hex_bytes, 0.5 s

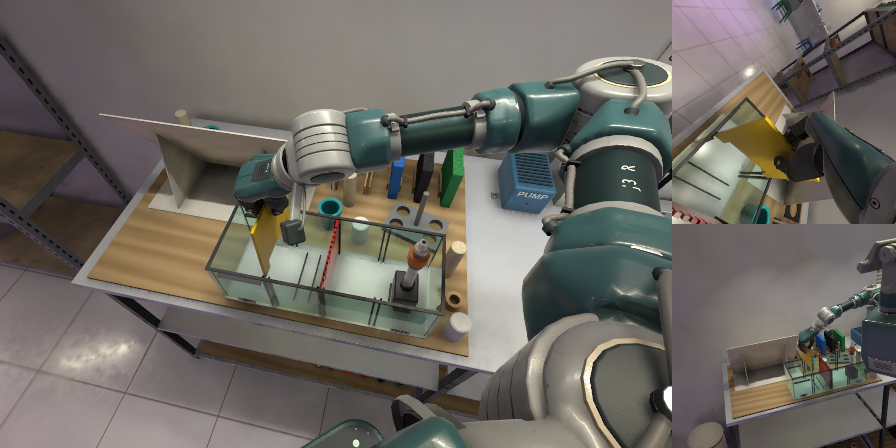R -116 458 357, 3 96 27, -98 -2 18, 0, tips 15 39 124, 24 54 125, 7 54 125, -10 42 56, -22 42 51. Base. Head -28 54. Camera 702, 0 82 58, 100 0 0

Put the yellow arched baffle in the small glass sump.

83A7F98757F67D8802FE7800800800800800800800800800800800800800800800800800800800800
